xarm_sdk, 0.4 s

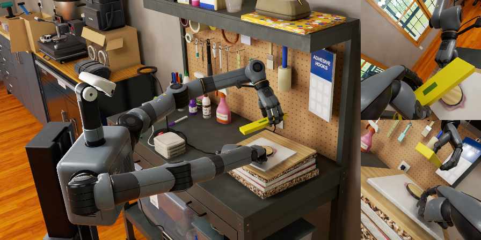R 561 391 95, 23 33 -92, 53 75 40, 0, tips 35 77 94, 30 110 120, 6 40 65, -13 37 60. L 603 517 237, 11 8 -99, -50 86 1, 39, tips 17 -19 123, 26 -74 125, 6 -74 124, -15 -74 121. Camera 645 -1255 1115, -21 88 -44, 98 19 -8
right.set_servo_cartesian([561.5, 390.5, 95.0, 156.4, 0.1, 144.9])
right.set_gripper_position(0)
right.move_thumb(35.2, 77.3, 94.2)
right.move_index(29.5, 109.8, 120.5)
right.move_middle(5.6, 40.5, 64.9)
right.move_ring(-13.0, 37.2, 59.6)
left.set_servo_cartesian([603.0, 516.5, 237.0, 179.4, 7.8, -149.8])
left.set_gripper_position(347)
left.move_thumb(17.1, -18.5, 123.5)
left.move_index(26.0, -74.2, 124.7)
left.move_middle(5.6, -74.3, 124.4)
left.move_ring(-15.0, -74.2, 121.3)

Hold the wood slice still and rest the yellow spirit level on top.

right.set_servo_cartesian([561.3, 390.0, 92.3, 157.0, 0.2, 144.9])
right.move_thumb(35.4, 77.4, 93.6)
right.move_index(29.5, 104.6, 123.1)
right.move_middle(5.6, 39.7, 64.7)
right.move_ring(-12.9, 37.1, 59.1)
left.set_servo_cartesian([602.4, 500.6, 176.2, 179.8, 0.9, -150.7])
left.set_gripper_position(218)
left.move_thumb(18.9, -44.3, 116.7)
left.move_index(25.0, -59.0, 121.6)
left.move_middle(5.6, -66.4, 122.1)
left.move_ring(-15.0, -69.8, 120.6)
